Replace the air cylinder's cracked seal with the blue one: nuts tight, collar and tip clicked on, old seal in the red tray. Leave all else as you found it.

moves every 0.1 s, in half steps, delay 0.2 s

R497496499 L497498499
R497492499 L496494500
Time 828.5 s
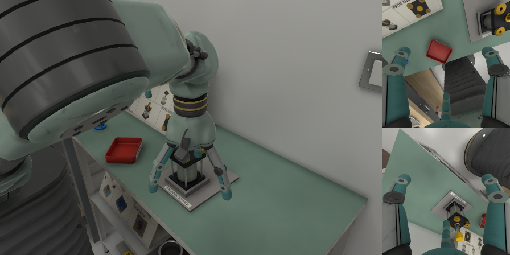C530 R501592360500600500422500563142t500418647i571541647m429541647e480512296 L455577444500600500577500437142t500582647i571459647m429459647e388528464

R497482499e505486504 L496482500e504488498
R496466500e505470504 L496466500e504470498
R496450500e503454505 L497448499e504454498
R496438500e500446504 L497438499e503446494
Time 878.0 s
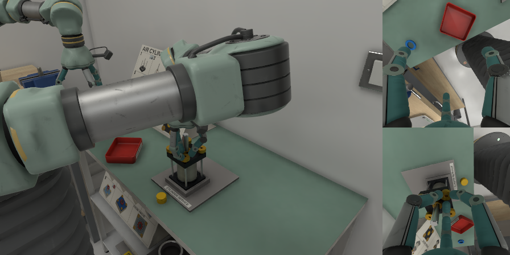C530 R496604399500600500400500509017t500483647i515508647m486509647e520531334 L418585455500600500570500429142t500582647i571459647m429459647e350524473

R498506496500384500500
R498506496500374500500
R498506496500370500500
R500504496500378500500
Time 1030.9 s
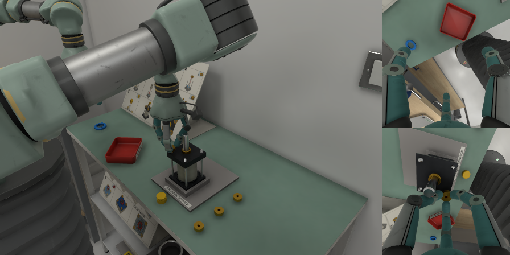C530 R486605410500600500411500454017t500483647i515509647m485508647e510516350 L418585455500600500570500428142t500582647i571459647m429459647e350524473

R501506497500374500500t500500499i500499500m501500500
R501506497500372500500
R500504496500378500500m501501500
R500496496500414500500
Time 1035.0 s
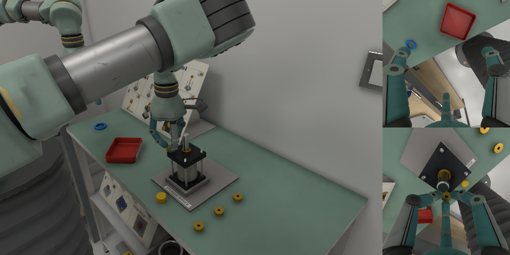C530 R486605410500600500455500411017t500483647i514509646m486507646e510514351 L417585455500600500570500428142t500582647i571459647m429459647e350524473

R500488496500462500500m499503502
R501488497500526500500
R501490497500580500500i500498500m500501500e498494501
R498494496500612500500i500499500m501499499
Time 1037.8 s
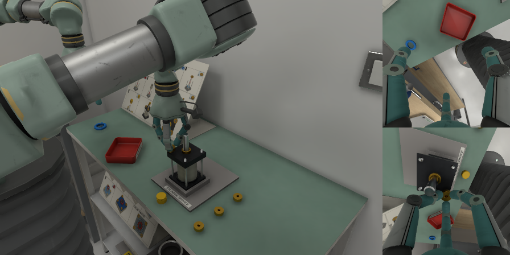C530 R486605410500600500410500457016t500484646i515508646m486508646e510515350 L418585455500600500570500428142t500582647i571459647m429459647e350524473

R500506496500374500500e494498510
R501506497500370500500i499499500m499502502
R500504496500378500500
R500496496500414500500m500503502
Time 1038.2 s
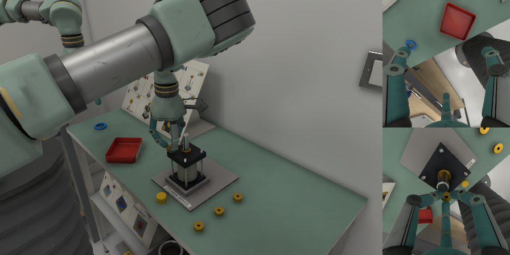C530 R486605410500600500455500411017t500484647i515509646m486507645e509513351 L417585455500600500570500428142t500582647i571459647m429459647e350524473

R500488496500462500500
R500488496500528500500
R501490497500580500500
R500494496499612498500m500499499
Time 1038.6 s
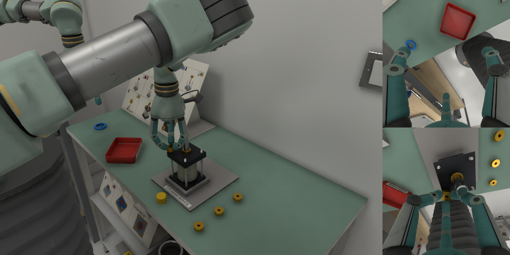C530 R486604410500600500497500400018t500483647i514508647m485509647e509512351 L418585455500600500570500428142t500582647i571459647m429459647e350524473

R500496496499622498500
R499496498500626500500e499504503
R499498498500620500500m500499500
R499508498500584500500
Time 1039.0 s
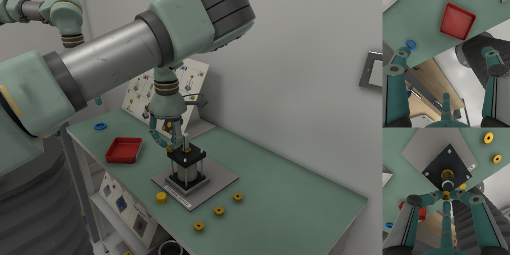C530 R486603410500600500437500423017t500484647i514508646m486509647e509513351 L418585455500600500570500428142t500582647i571459647m429459647e350524473

R500516496500536500500
R500516496500470500500
R500508496500418500500i501500500
R501508497500386500500i501500501
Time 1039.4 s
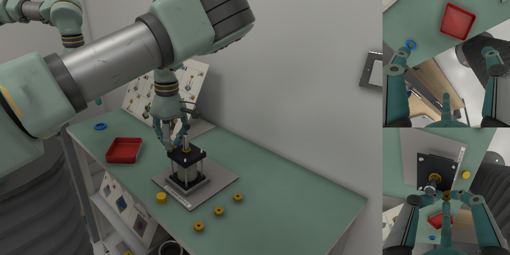C530 R486604410500600500410500457016t500484647i514508646m486508647e509514351 L417585455500600500570500429142t500582647i571459647m429459647e350524473

R501508497500374500500
R501508497500370500500i502500501
R500506496500378500500m501501500
R500496496500414500500
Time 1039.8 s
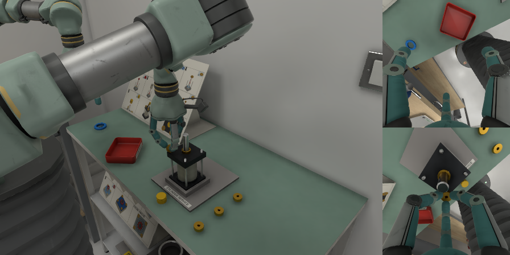C530 R486605410500600500455500411017t500484647i513509646m485508647e509513351 L417585455500600500570500428142t500582647i571459647m429459647e350524473

R500488496500462500500i502499501
R500488496500526500500i502498501m501502500
R500490496500580500500i501499501e500496500
R500494496500612500500i499500500m499500500e499500503
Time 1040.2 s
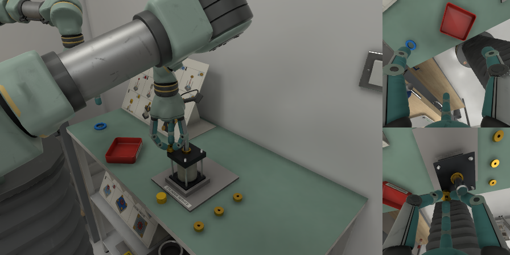C530 R486604410500600500497500400017t500484647i515509647m486508647e509512351 L418585455500600500570500429142t500582647i571459647m429459647e350524473

R500496496500624500500m499499500
R499498498500626500500
R499498498500620500500
R501498497500584500500
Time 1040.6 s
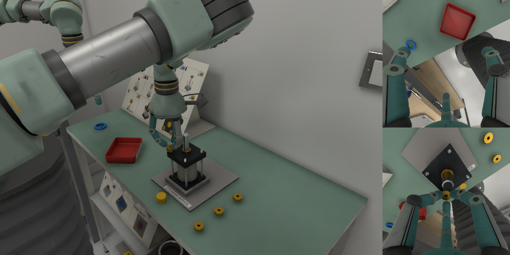C530 R486603410500600500436500423017t500484647i515508647m485509647e509512351 L417585455500600500570500428142t500582647i571459647m429459647e350524473

hold
hold
hold
hold
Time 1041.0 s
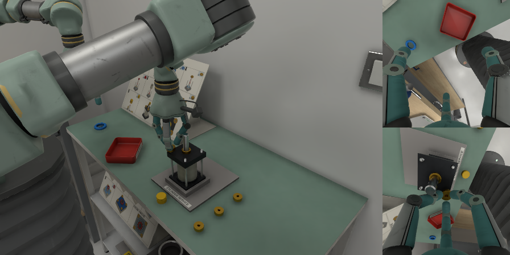C530 R486603410500600500409500459017t500484647i515508647m485508647e509513351 L418585455500600500570500429142t500582647i571459647m429459647e350524473

R499508498
R499516498500494500500
R499516498500458500500
R500508496502416499500
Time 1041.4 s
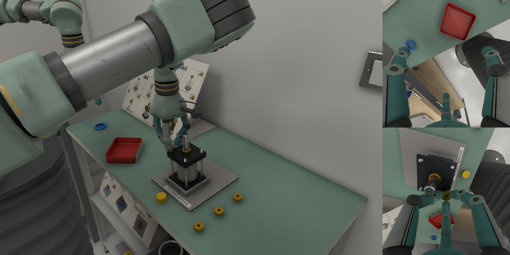C530 R486604410500600500409500459017t500484647i514508647m485508646e509514351 L417585455500600500570500428142t500582647i571459647m429459647e350524473

R500506496500386500500
R500506496500374500500
R500506496500372500500i500499500m501501501
R500506496500378500500
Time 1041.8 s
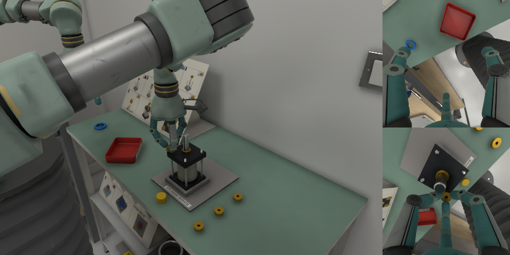C530 R486605410500600500447500415017t500484647i514509647m485507646e509513351 L417585455500600500570500428142t500582647i571459647m429459647e350524473

R500506496500414500500i500498500m501502501
hold
hold
Rm501502500
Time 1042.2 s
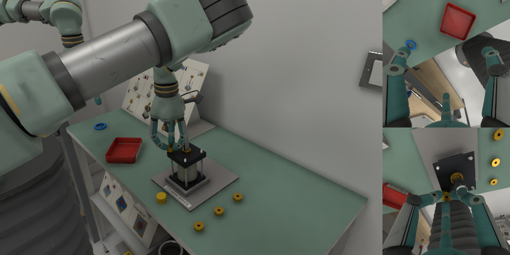C530 R486605410500600500500500400017t500483647i514509647m485508647e509513351 L417585455500600500570500429142t500582647i571459647m429459647e350524473

hold
R500504496t500495500i504501500m498504500
R500496496t500491500i508503500m494506501
R500486496500506500500t500490500i509503500m493507501
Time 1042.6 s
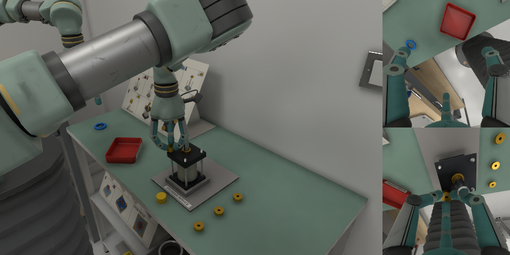C530 R486605410500600500501500400018t500483647i515509646m485508646e509513351 L417585455500600500570500428142t500582647i571459647m429459647e350524473

R501484497500544500500t500496500i506503500m494504500e497490499
R500486496500586500500i501501500m498500500
R498494496500616500500t500502500m500498500
R498498496500626500500i498500500m501498500
